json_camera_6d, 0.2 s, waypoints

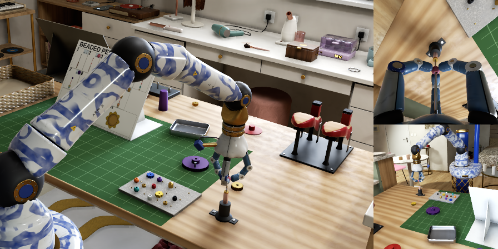R 112 155 1346, -6 90 42, 31 -38 87, 15, tips 0 -16 132, 13 7 133, -14 8 133. Camera 815, 7 -91 -42
{"arm": {"position": [0.112, 0.155, 1.346], "rotation": [-0.948, -0.185, 0.258, 0.311, -0.384, 0.869], "gripper": 0.015, "thumb": [0.000, -0.016, 0.132], "index": [0.013, 0.007, 0.133], "middle": [-0.014, 0.008, 0.133]}}

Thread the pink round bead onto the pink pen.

{"arm": {"position": [0.112, 0.151, 1.345], "rotation": [-0.948, -0.185, 0.258, 0.311, -0.384, 0.869], "gripper": 0.019, "thumb": [0.000, -0.017, 0.131], "index": [0.015, 0.008, 0.132], "middle": [-0.015, 0.008, 0.132]}}
